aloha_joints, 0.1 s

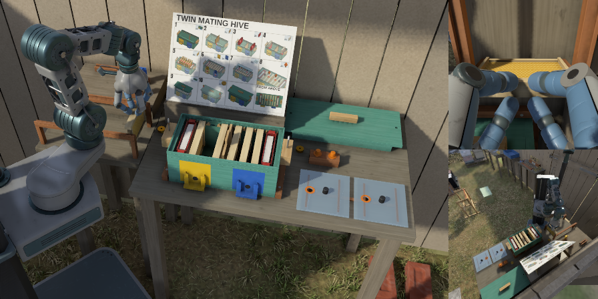R joints -27 9 -18 138 0 59 22, 417 140 150, 0 0 -100, 100 -8 0, 23, tips 0 -21 156, 21 0 156, 0 21 156, -21 0 156. Torso joints 575. Base. Camera -160 -1023 1223, 45 54 -70, 78 -62 2
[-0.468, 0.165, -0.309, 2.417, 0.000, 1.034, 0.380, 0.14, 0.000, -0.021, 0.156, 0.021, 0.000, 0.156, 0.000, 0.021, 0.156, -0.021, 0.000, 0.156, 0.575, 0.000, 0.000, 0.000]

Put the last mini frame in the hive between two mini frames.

[-0.468, 0.164, -0.356, 2.342, 0.000, 1.155, 0.380, 0.05, 0.000, -0.010, 0.151, 0.002, 0.000, 0.147, 0.000, 0.002, 0.147, -0.003, 0.000, 0.147, 0.575, 0.000, 0.000, 0.000]
